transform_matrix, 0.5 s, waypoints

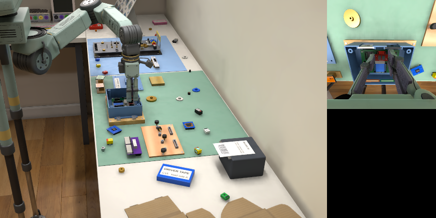R 596 -106 855, 0 0 -100, 1 -100 0, 32. Base. Camera 437 -1542 1578, 17 86 -48, 98 -19 2
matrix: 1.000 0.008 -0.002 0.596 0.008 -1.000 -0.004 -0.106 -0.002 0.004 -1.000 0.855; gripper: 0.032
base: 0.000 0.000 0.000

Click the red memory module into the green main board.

matrix: 1.000 -0.002 0.006 0.596 -0.002 -1.000 0.001 -0.106 0.006 -0.001 -1.000 0.841; gripper: 0.021
base: 0.000 0.000 0.001
